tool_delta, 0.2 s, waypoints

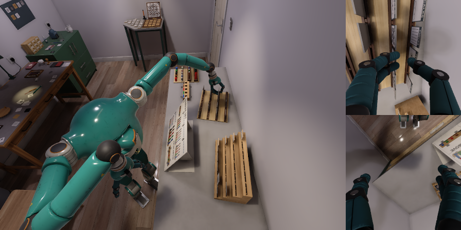R -232 675 247, 0 100 0, 61 0 79, 126, tips 0 -75 146, 12 74 147, -12 74 147. L 290 913 1006, 37 92 -10, 90 -38 -22, 14, tips 0 16 146, 12 -15 147, -12 -15 147. Base. Camera 1041, -6 76 65, 100 8 0

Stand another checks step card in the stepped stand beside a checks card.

R500500500 L529492515499500501500t500500499i500500500m500500500 B500500500
